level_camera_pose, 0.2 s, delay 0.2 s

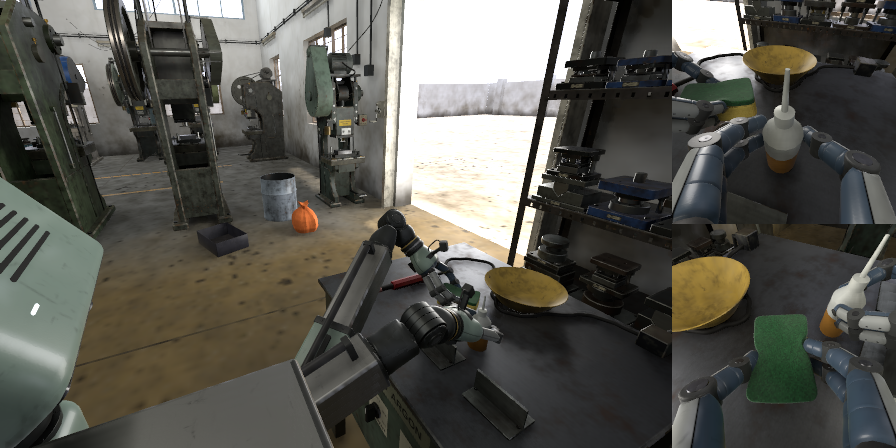R 296 478 686, 63 66 -40, -54 0 -84, 47, tips 0 -34 145, 12 29 146, -12 31 147. L 312 476 568, 70 45 54, 61 0 -79, 36, tips 0 26 146, 12 -26 146, -12 -28 146. Camera 540, -1 37 93, 100 3 0
R574619422563566460446500416047t500500500i500500500m500500500 L578619392570545554561500421036t500500500i500500500m500500500

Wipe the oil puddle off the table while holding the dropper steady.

R574619422563566460446500416032t500505499i500498500m500496499 L578619392570545554561500421021t500490497i500506498m500508498
